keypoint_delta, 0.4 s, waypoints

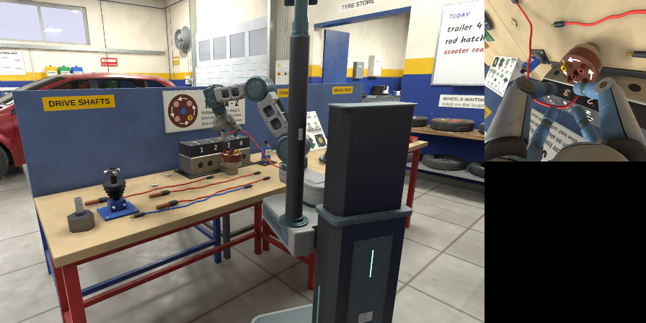R -72 268 1555, 19 73 65, -96 2 27, 46, tips 0 -32 157, 32 0 158, 0 32 158, -32 0 157. Base. Camera 500, 0 26 97, 100 1 0

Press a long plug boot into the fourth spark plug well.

R561499497505514477525475525t500500500i501500500m500501500r500500500 B500500500
